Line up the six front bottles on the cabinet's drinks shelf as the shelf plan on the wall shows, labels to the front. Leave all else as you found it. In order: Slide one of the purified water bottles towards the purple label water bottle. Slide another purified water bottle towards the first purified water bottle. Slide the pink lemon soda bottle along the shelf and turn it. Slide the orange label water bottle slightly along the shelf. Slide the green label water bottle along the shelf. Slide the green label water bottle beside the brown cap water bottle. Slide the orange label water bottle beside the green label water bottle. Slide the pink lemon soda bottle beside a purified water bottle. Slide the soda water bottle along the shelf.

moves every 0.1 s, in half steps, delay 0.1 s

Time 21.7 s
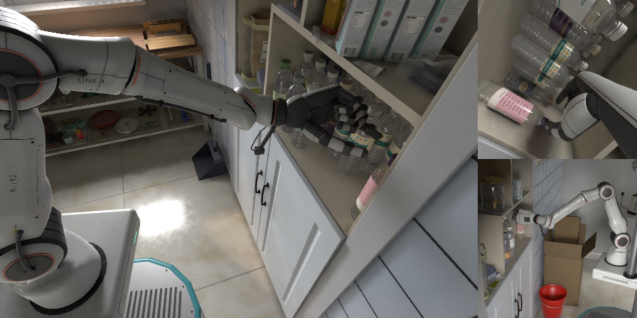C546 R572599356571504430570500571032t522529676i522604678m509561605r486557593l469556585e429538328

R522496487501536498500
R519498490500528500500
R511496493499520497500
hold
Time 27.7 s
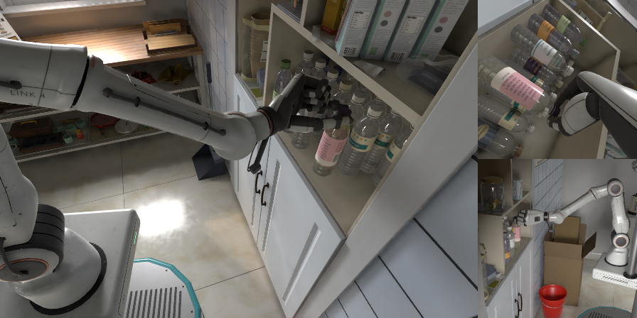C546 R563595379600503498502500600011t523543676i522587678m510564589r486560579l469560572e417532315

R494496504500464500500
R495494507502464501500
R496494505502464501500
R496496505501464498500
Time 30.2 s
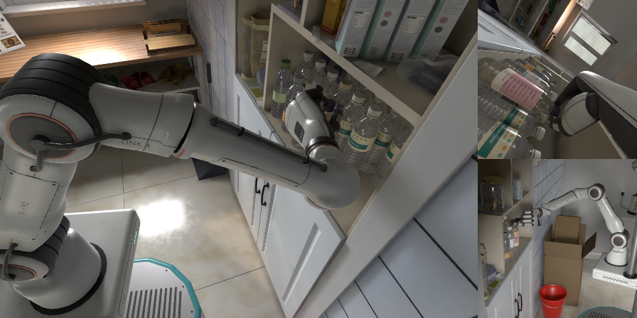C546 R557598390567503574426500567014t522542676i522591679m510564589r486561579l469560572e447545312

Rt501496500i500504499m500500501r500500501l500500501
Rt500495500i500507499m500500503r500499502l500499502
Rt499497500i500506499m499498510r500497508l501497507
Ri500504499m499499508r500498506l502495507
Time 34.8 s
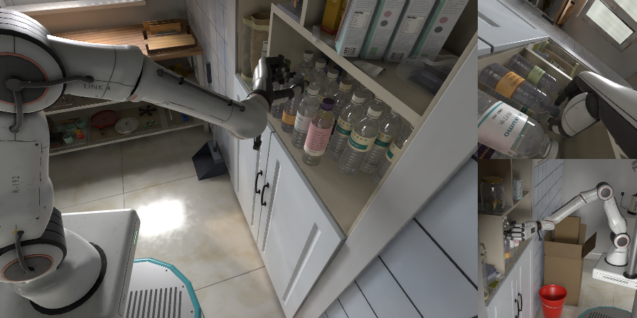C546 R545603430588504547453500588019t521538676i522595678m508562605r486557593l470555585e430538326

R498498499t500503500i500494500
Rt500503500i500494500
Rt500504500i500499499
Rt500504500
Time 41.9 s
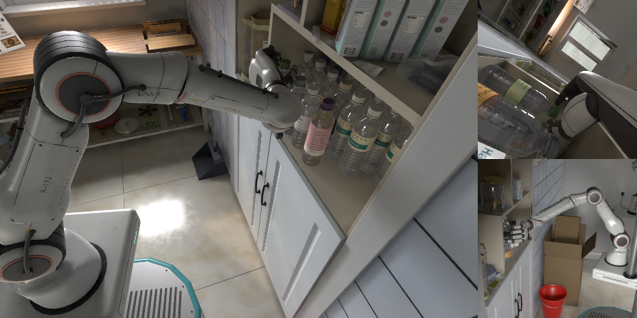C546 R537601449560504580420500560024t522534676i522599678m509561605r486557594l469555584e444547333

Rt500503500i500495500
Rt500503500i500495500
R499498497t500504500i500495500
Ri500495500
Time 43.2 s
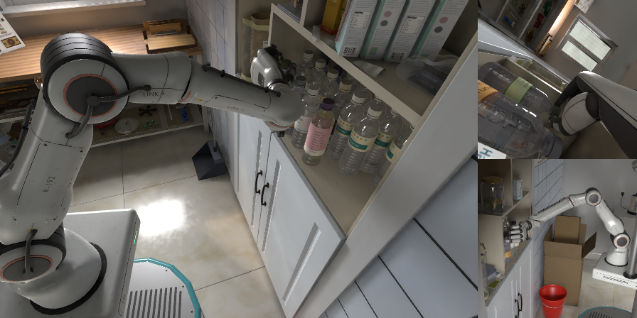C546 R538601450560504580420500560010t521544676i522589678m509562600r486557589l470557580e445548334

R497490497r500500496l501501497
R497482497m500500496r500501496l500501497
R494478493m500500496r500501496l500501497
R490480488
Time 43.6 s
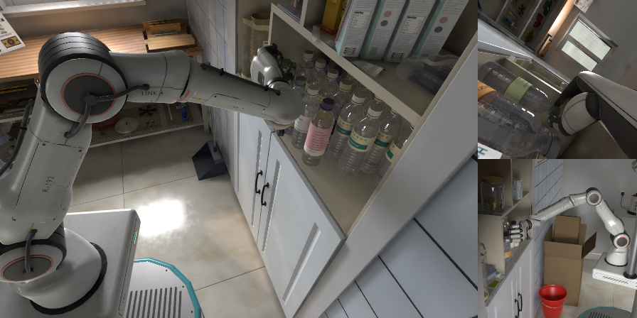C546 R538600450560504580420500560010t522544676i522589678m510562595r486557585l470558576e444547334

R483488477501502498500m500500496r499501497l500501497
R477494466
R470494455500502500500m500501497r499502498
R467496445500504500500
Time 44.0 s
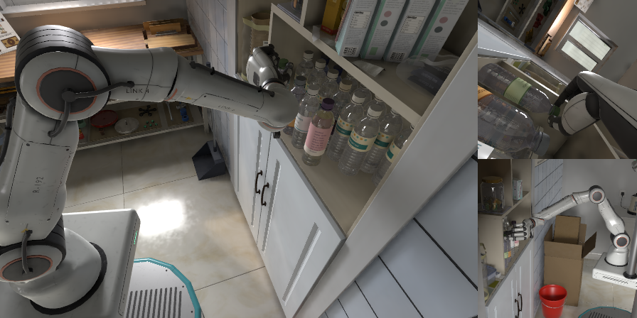C546 R534598444561503579421500561010t522544676i522589678m510562591r486558581l469559573e441544331

R468496432500504500500
R470496420500504500500m499501499r500502498
R476494410500504500500
R482496406500504500500
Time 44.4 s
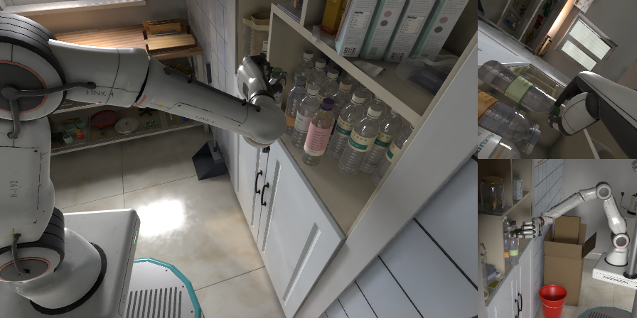C546 R527598426564503577423500564011t523544676i522589678m509564589r486561580l469559573e430537321

R496498402500504500500
R507498402500504500500
R519496403500504500500
R528496402500506500500
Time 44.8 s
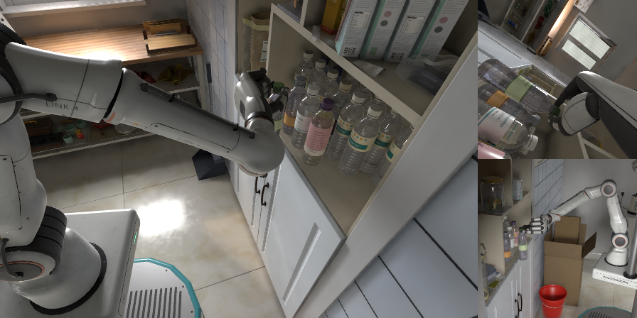C546 R527598407566503575425500566011t523544676i522589678m509564589r486561579l469559573e426535316

R538498405500506500500
R544498405
R553496409500504500500
R560496414500506500500
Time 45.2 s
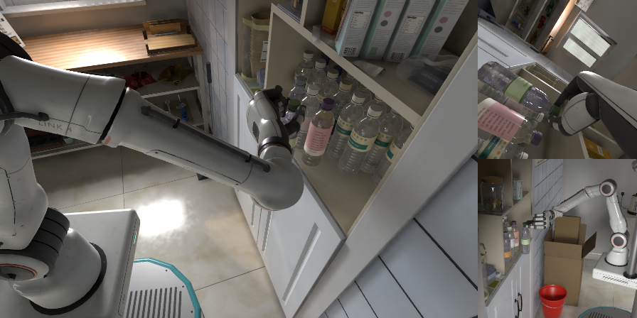C546 R538598384568503573427500568011t523544676i522589678m509564589r486561579l469559573e431536310

R567498418500506500500
R572498420500506500500
R572498427500506500500
R569496436t499523493
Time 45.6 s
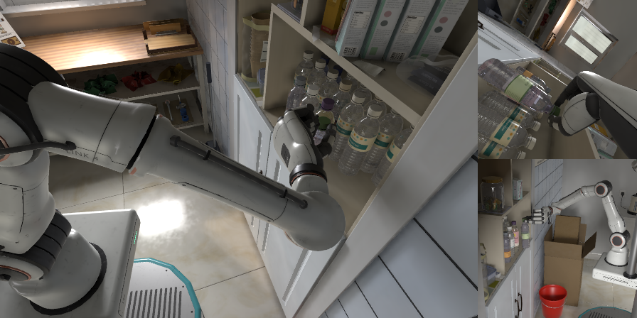C546 R553598367571504571429499571011t523544676i522589678m509564589r486561579l469559573e441541305

R563496445501506498500
R556498453
R546498464
R536500473500504500500
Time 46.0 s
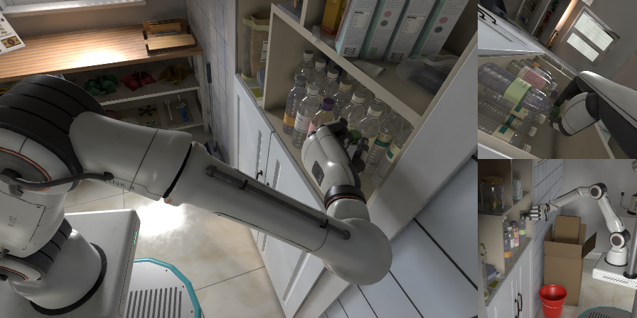C546 R566598357572504570430500572011t521544676i522589678m509564589r486561579l469559573e450547301

R522504482
R512506490
R504508495
R501508498
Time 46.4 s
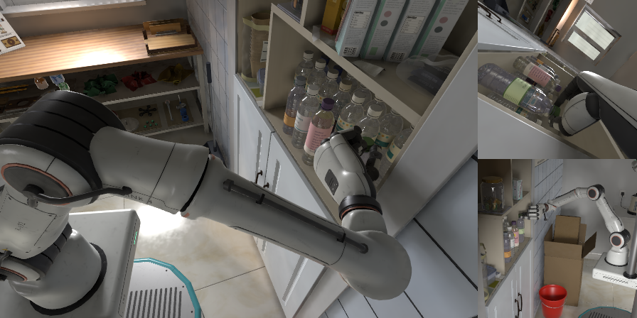C546 R570601354573504569431500573011t521544676i522589678m509564589r486561579l469559573e453549300

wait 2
R496498499
hold
Rt501517495i503481494
Rt500506499i501494499
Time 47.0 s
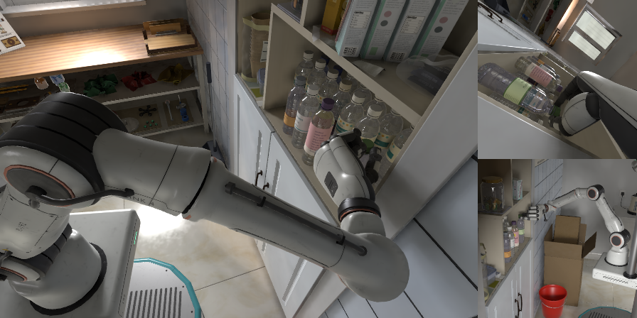C546 R570601354573504568432500573011t521544676i522589678m509564589r486561579l469559573e453549300

Rt500499500i500501500
R498500499t500499500i500501500
Rt500499500i500501500
Rt500498500i500502500
Rt500495500i499506500m500499502r500499502l500499502
Rt500494500m500500503l500498505
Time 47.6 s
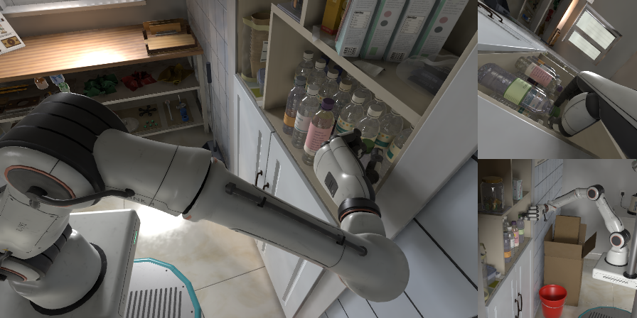C546 R570601354573504568432500573016t521540676i522592679m509564589r486561579l469559573e453550300

Rm500498510r500497508
Rt500499500i500500499m500499506r500498506l501498508
Rm500499510
Ri500499500m500500507r500500503l501499505
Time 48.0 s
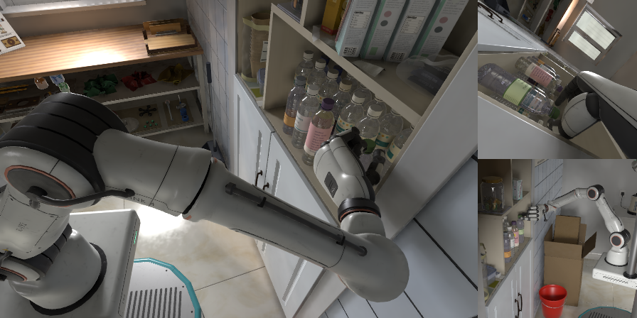C546 R570601354573504568432500573022t521536676i522597678m509562598r486558587l469556582e453550300

Rm500500507r500500503
Rr500500503l501500502
Rr500500503
Rr500500503
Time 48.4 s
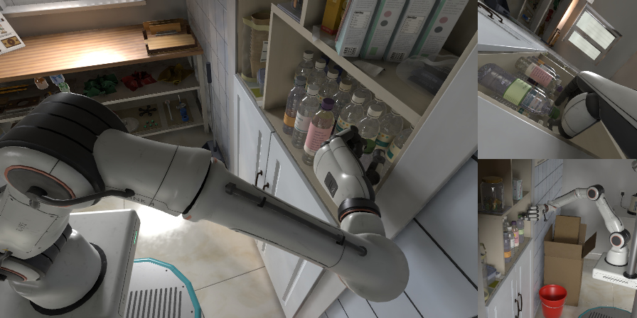C546 R570601354573504568432500573022t521536676i522597678m509561605r486558591l470555584e453550300

hold
R496498500r500499502
hold
hold
hold
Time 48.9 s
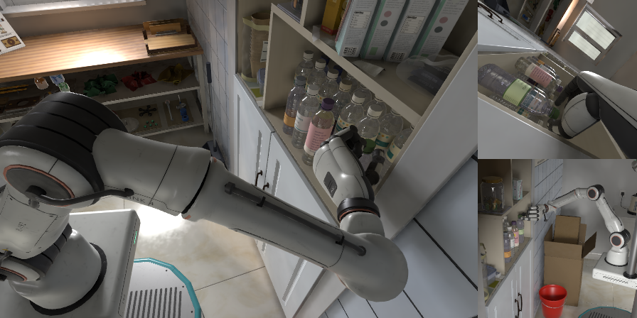C546 R569601354573504568432500573022t521536676i522597678m509561605r486557594l470556585e453549300

R497498501500508500500t500497500i500503500
R497498501500516500500
R497496503500524500500
R499498504500530500500
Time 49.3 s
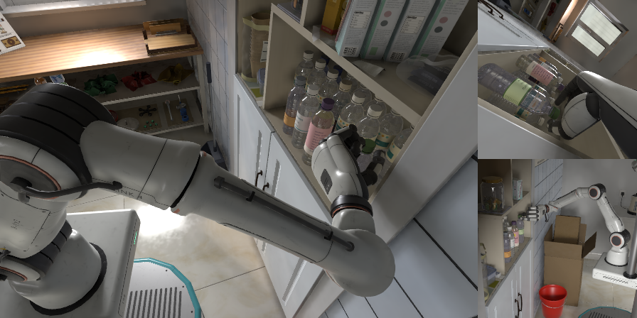C546 R570601354580503560440499580026t521533676i522600678m509562605r486557594l470556585e448546301

R496498505500534500500
R496498505498536499500
R493498506498536499500
R493498508499534502500
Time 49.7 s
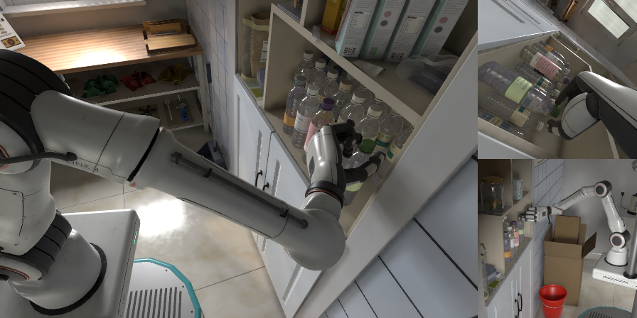C546 R571601354593503537463500593026t521533676i522600678m509562605r486557594l470556585e437539305

R493498508499534502500
R495496507500534500500
R495496509500534500500
R495498509500534500500
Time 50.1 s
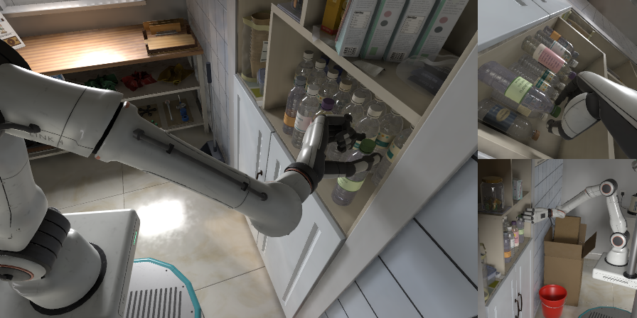C546 R571601355599503512488500599026t521533676i522600678m509562605r486557594l470556585e427535309

R496498509500536500500
R497498507500536500500
R497498507500534500500
R497498507499532502500
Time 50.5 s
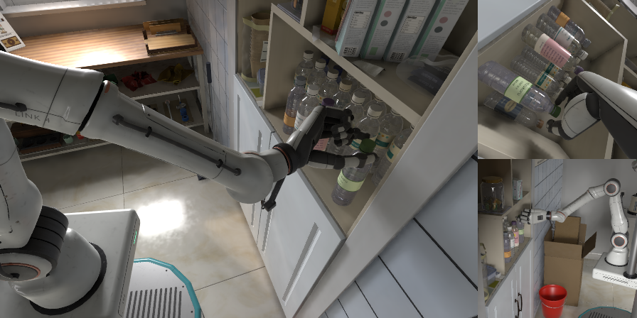C546 R571601355599503486514499599026t521533676i522600678m509562605r486557594l470556585e421533313

R498496510500532500500
R498496510500534500500
R501498509500534500500
R502498507500532500500
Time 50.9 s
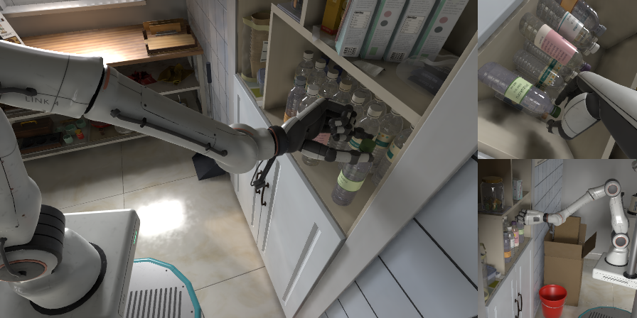C546 R571601356593504465535500593026t521533676i522600678m509562605r486557594l470556585e421533316

R500500504500528500500
R500496504498520499500
R499498502498512499500
hold
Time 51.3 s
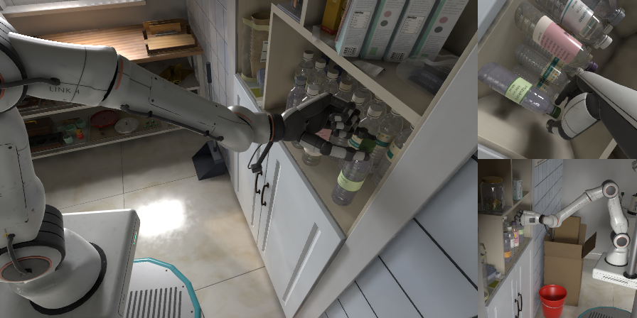C546 R571601356585504448552501585026t521533676i522600678m509562605r486557594l470556585e424535321

hold
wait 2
Rt500505500i499494500
hold
Rt500505500i500493499
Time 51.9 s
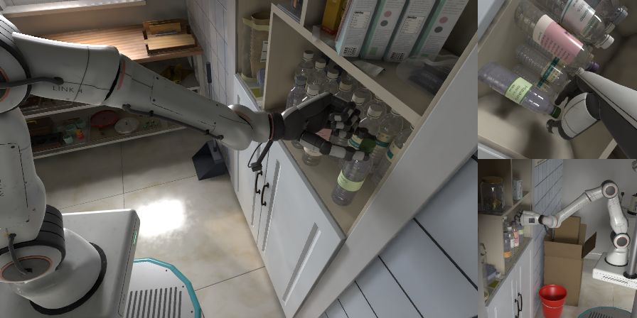C546 R571601356585504447553501585025t521534677i521599678m509562605r486557594l470556585e424535321

Rt500504500i500493499
Rt500504500i500494500
Rt500504500i500496500
Rt500504500i500502500
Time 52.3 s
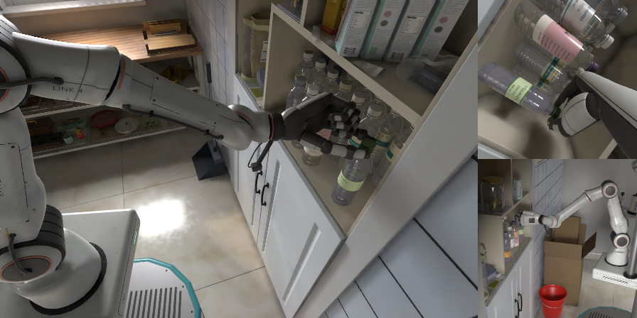C546 R571601356585504447553501585014t521541677i521590678m509561605r486557594l470556585e424535321

Rt500502499i500496499
Rt501510497i502486496m500500497r500501497l500500498
Rt502518494i504477493m500499495r500500496l500500496
Rt502523493i504475492r500500496l501500496
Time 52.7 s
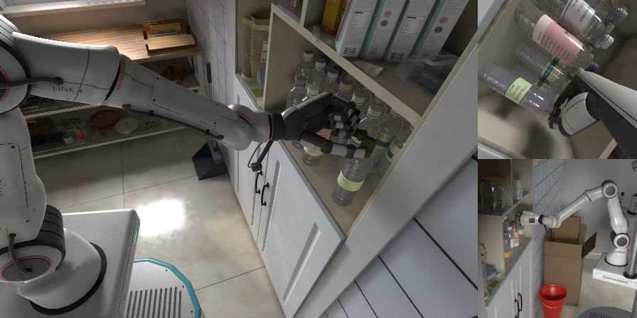C546 R571601356585504447553501585011t521543676i522588678m509562604r486557592l470556583e424535321

Rt502523493m500500495r500500496l501501496
Rm500500495r500500496l501501496
Rm500500496r500500496
Ri504477492m500500496r499501496l500501497
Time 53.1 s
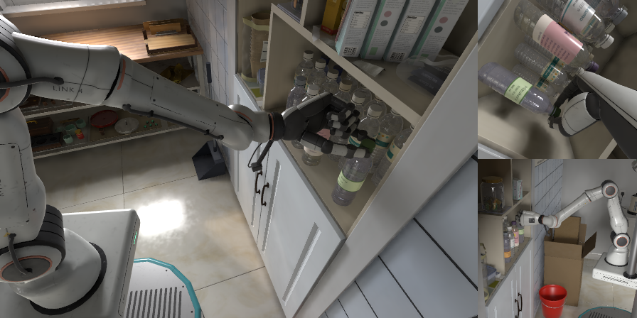C546 R571601356585503447553500585010t521543676i522587678m509561597r486557587l470557578e424535321

Rm500500496r499501496l500501497
Rm500500496r500501496l500501497
Rm500501496r500501497l500501497
R498498495
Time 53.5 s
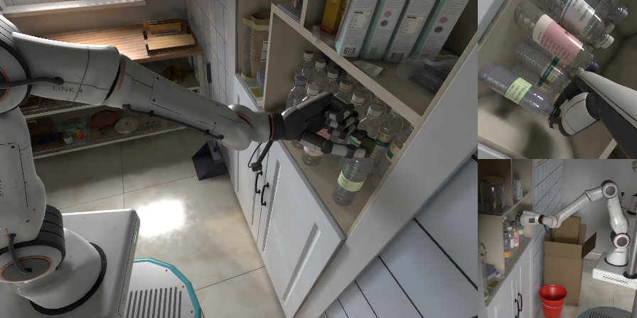C546 R571601356585503447553500585010t521543676i522587678m509562592r486558581l469558574e424535321

Rm500502498r499502498l500501499
hold
hold
R498492499m500500499r500502499
R498484499
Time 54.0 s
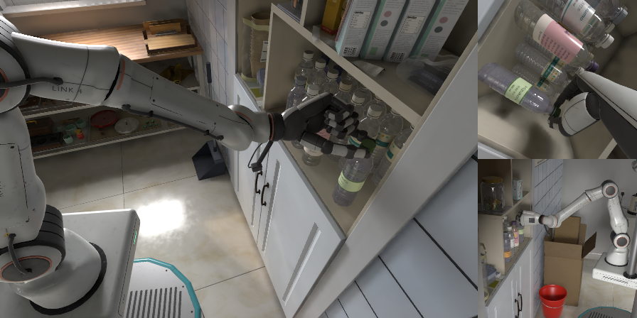C546 R571601356585504447553500585011t521543676i522588678m510564590r486560580l469559573e424535321

R500480496
R503480493501498498500
R508488490
R515492489500496500500
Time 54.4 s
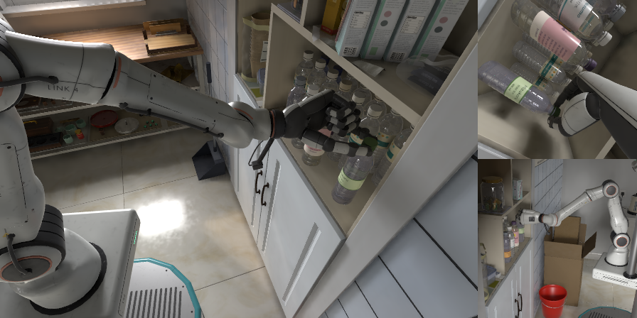C546 R571599356585504448552500585011t522543676i522587678m510564589r486561579l469559573e423534321

R525494484500492500500
R533496480501490498500
R542496479501490498500
R546496479500488500500
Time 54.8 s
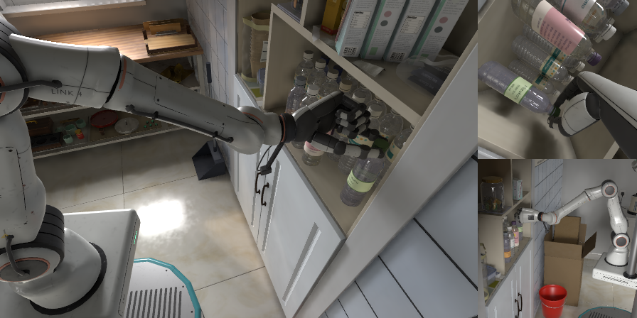C546 R577598353588503452548500588011t522543676i522587678m510564589r486561579l469559573e425535320

R546496479502488501500
R544496480500490500500
R538498484500492500500
R532500488501494498500
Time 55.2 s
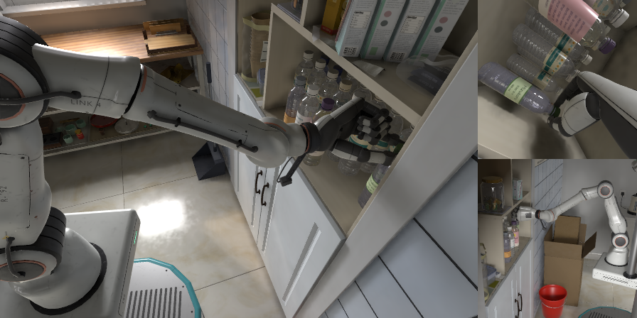C546 R588598350591504459541501591011t523543676i522587678m510564589r486561579l469559573e432537318

R522504493501494498500
R513506494
R503506497
R499504497
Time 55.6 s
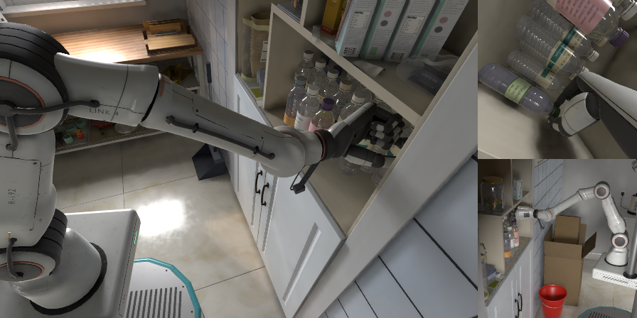C546 R594600348593504462538500593011t523543676i522587678m510564589r486561579l469559573e437539318

R498502499
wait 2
R497500497
Rt501518495i503482494
Rt500506499i501494499
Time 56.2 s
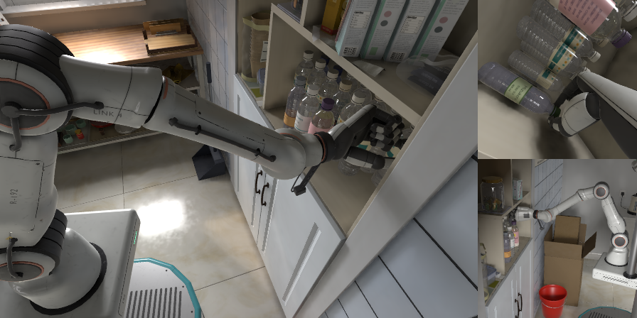C546 R594601348593503463537500593012t522543676i522588678m510564589r486561579l469559573e437540318

Rt500499500i500501500
Rt500499500
Rt501498500i500501500
Rt501498500i500501500
Rt500495500i500506500m500499502r500499502l500499502
Rt499496500i499507499m500500503l500500504
Rt499498500i499506499m499499510r500497508l500499505
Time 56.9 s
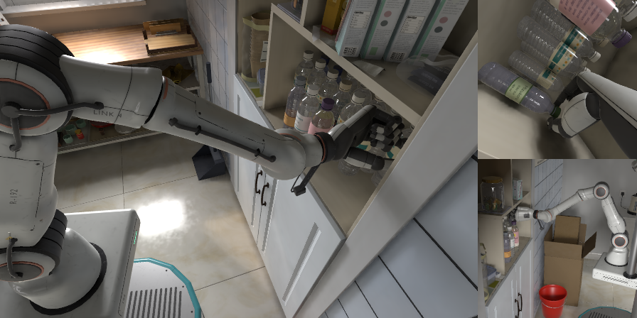C546 R594601348593503463537500593020t522537676i522594678m510563590r486560581l469559574e437540318

Ri499502500m499499512r500498506l500499505
Ri500499500m500497507l501497507
Rm500499505r500500503l502498504
Ri500498500m500500503r500500503l501499504
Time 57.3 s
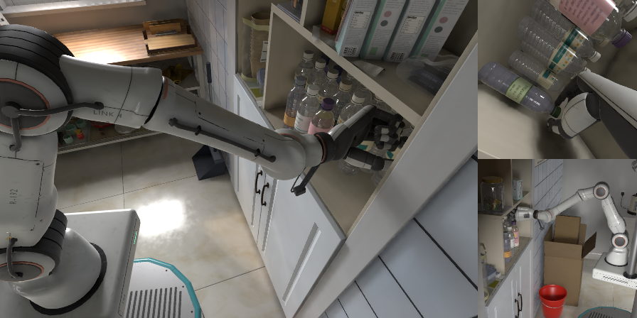C546 R594601348593503463538500593021t521536676i521597678m509560601r486558588l469556582e437540318

Rr500500503
Rm500501502r500500503
R494498500t500496500i500503500m500501502r500500503
R476498508500498500500t500492500i500507500
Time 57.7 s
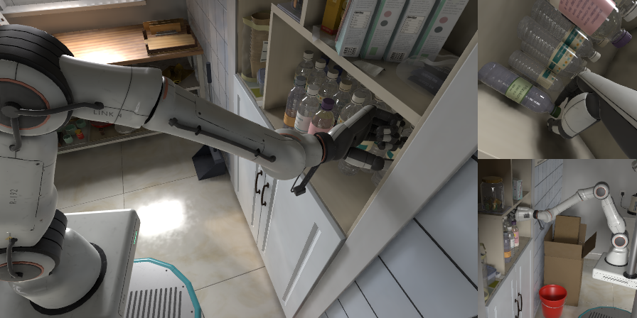C546 R594601348593503463538500593021t521536676i521597678m509561604r486558592l469556584e437540318

R453498519500496500500r500499502
R427496528500492500500
R409498537500490500500t500499500
R406500540500490500500
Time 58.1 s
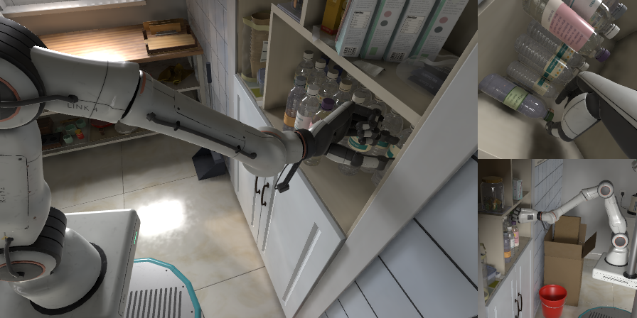C546 R582601354594503467533500594033t521529676i522604678m509562605r486557594l469556584e430537318

R410500541500490500500
R413500544500490500500
R417500546500492500500
R422500550500492500500
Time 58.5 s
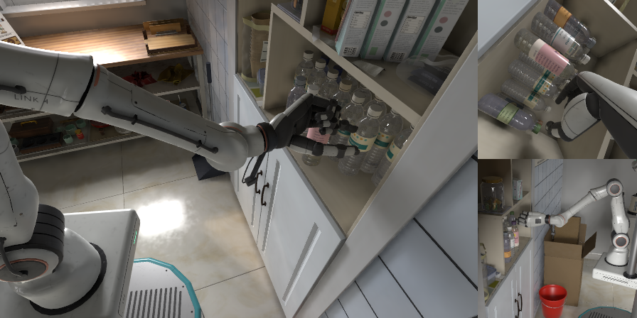C546 R563601364597503474526500597033t521529676i522604678m509562605r486557594l469556584e418532316

R426500556500490500500
R435500561500490500500
R440500569499490502500
R450500577499490502500
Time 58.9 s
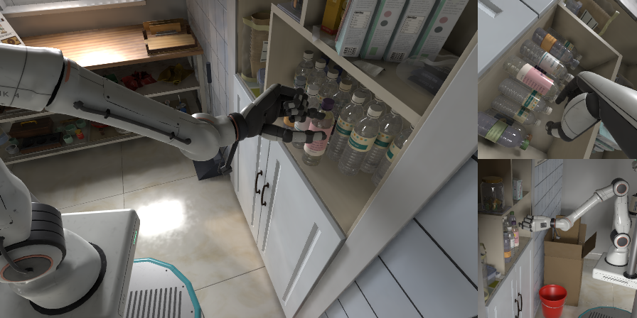C546 R546602380598503482518500598033t521529676i522604678m509562605r486557594l469556584e408531314

R459498581502490501500
R466500585502492501500
R471500589500492500500
R476500593500490500500
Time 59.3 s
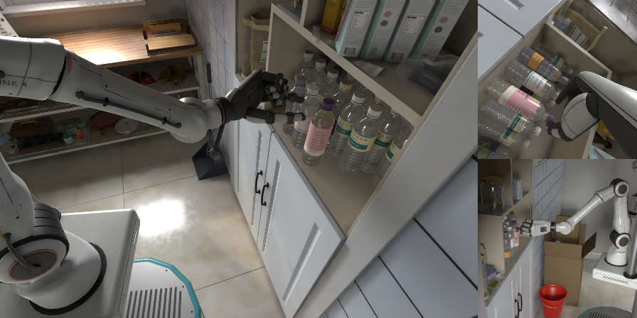C546 R539602397599504487513500599033t521529676i522604678m509562605r486557594l469556584e409531317

R480500595500490500500
R483500596500490500500
R487498591500490500500
R490498573501492498500
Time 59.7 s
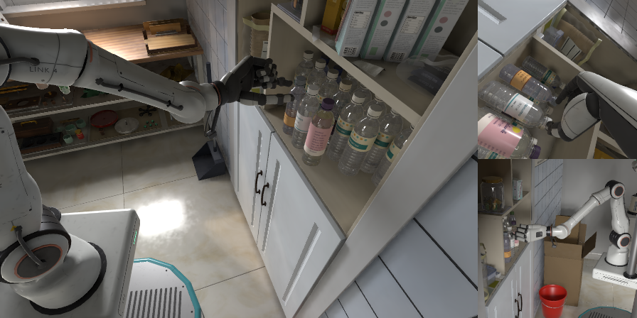C546 R535602421600504493507501600033t521529676i522604678m509562605r486557594l469556584e415534328

R493498553503492499500
R497498526
hold
hold
